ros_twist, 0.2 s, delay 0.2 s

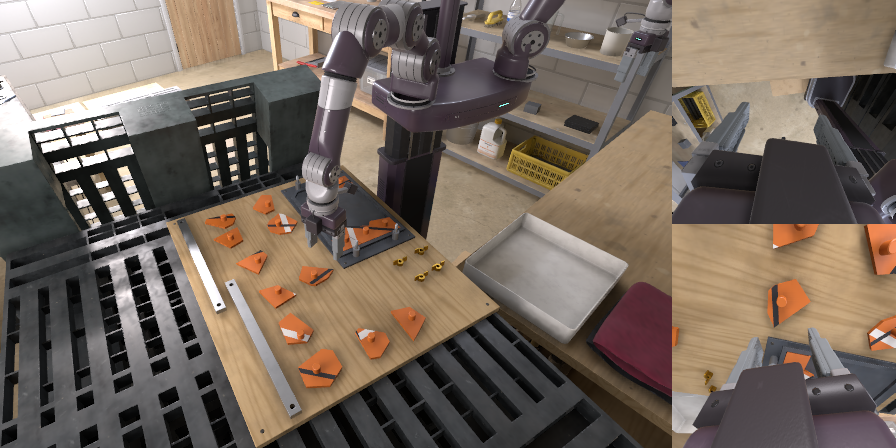R 270 -556 993, 0 0 -100, -88 -47 0, 66. L 219 508 1206, 0 0 -100, 0 -100 0, 94. Base. Camera 918 -840 1672, -68 33 -65, 45 89 -1

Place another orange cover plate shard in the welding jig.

right_twist: {linear: {x: 0.021, y: -0.045, z: 0.000}, angular: {x: -0.01, y: 0.04, z: -0.10}}
right_gripper: {position: 0.066}
left_twist: {linear: {x: 0.000, y: 0.000, z: 0.000}, angular: {x: 0.00, y: 0.00, z: 0.00}}
left_gripper: {position: 0.094}
cmd_vel: {linear: {x: 0.000, y: 0.000}, angular: {z: 0.00}}
